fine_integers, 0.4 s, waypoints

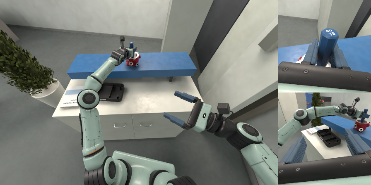R 252 -74 1270, 37 93 -7, 92 -35 19, 94. L 736 210 1206, 95 -19 -24, -19 -98 0, 32. Camera 29 15 1615, 59 12 -80, 20 -98 0
25153,-7380,127045,-14707,-12297,-15672,9400,73567,21003,120640,23765,-2295,18513,3215

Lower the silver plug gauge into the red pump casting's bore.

25086,-7380,127146,-14694,-12311,-15689,9400,73474,21007,119400,23751,-2283,18499,5996
